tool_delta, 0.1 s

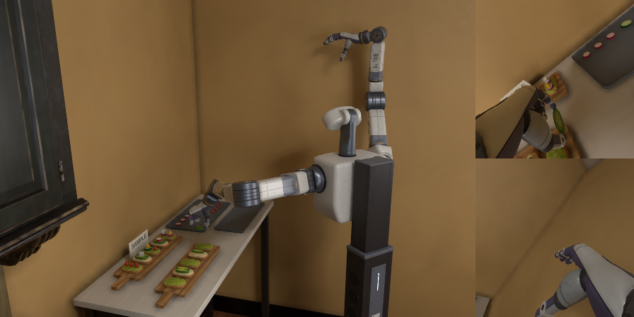R 479 3 2111, -60 73 34, -61 -69 40, 96, tips 15 -12 123, 21 106 124, 4 106 125, -13 107 122, -28 104 102. L -197 773 1755, 0 100 1, 95 1 -32, 32, tips 14 -15 124, 16 -80 125, 6 -44 69, -10 -41 61, -21 -40 55. Base. Camera 871, -1 25 97, 100 2 0

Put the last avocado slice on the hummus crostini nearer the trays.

R500500500500500500500 L433523499500499499485t500496500i500504500m500500500r500500500l500500500 B500500500
